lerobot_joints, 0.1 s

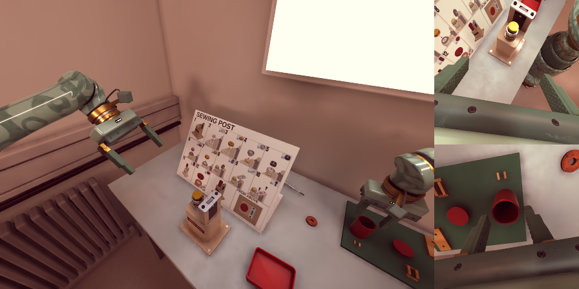R joints 90 77 -94 102 -123 93 31, 442 -441 85, 1 0 -100, 53 85 0, 53. L joints 95 52 -76 86 160 -107 -36, 504 209 261, -19 -62 -76, -96 29 0, 110. Torso joints 293. Base. Camera 171 3 544, 81 3 -59, 3 -100 0
{"right_j1.pos": 90.1, "right_j2.pos": 76.8, "right_j3.pos": -93.7, "right_j4.pos": 102.4, "right_j5.pos": -123.0, "right_j6.pos": 93.3, "right_j7.pos": 30.5, "right_grip.pos": 48, "left_j1.pos": 95.3, "left_j2.pos": 51.8, "left_j3.pos": -75.6, "left_j4.pos": 85.9, "left_j5.pos": 159.5, "left_j6.pos": -107.0, "left_j7.pos": -36.3, "left_grip.pos": 100, "t1.pos": 292.9, "forward.pos": 0.0, "left.pos": 0.0, "turn_left.pos": 0.0}

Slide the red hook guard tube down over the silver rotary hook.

{"right_j1.pos": 87.2, "right_j2.pos": 76.0, "right_j3.pos": -94.2, "right_j4.pos": 101.5, "right_j5.pos": -122.7, "right_j6.pos": 89.8, "right_j7.pos": 32.1, "right_grip.pos": 48, "left_j1.pos": 95.3, "left_j2.pos": 51.9, "left_j3.pos": -75.6, "left_j4.pos": 85.9, "left_j5.pos": 159.5, "left_j6.pos": -107.0, "left_j7.pos": -36.3, "left_grip.pos": 100, "t1.pos": 292.9, "forward.pos": 0.0, "left.pos": 0.0, "turn_left.pos": 0.0}
